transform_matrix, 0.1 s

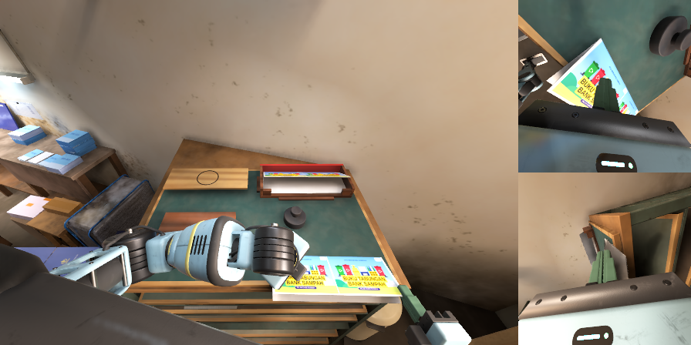R 382 -267 895, 93 24 -27, -27 -6 -96, 0. L 374 -1 909, 36 -20 -91, 78 -47 41, 0. Base. Head 15 41. Camera 130 21 1422, 73 19 -66, 26 -97 0
right matrix: 0.245 -0.267 0.932 0.382 -0.970 -0.063 0.237 -0.267 -0.004 -0.962 -0.274 0.895; gripper: 0.000
left matrix: 0.507 0.782 0.363 0.374 0.862 -0.466 -0.201 -0.001 0.012 0.415 -0.910 0.909; gripper: 0.000
base: 0.000 0.000 0.000
head: 0.258 0.720

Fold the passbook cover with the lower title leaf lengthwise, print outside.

right matrix: 0.254 -0.193 0.948 0.381 -0.967 -0.046 0.250 -0.267 -0.005 -0.980 -0.198 0.888
left matrix: 0.508 0.781 0.364 0.376 0.862 -0.465 -0.204 -0.017 0.010 0.417 -0.909 0.896
